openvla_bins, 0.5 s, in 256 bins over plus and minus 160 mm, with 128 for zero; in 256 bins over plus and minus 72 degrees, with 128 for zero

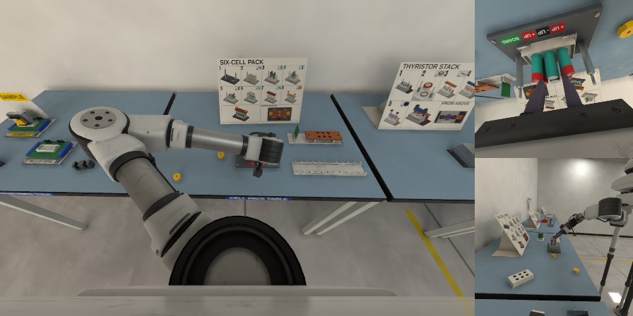R 87 -51 648, 1 -14 99, -100 -1 1, 31. Base. Head 0 53. Camera 1408, 0 -60 -80

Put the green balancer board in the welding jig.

150 96 112 115 128 102 147 128 128 128 128 128
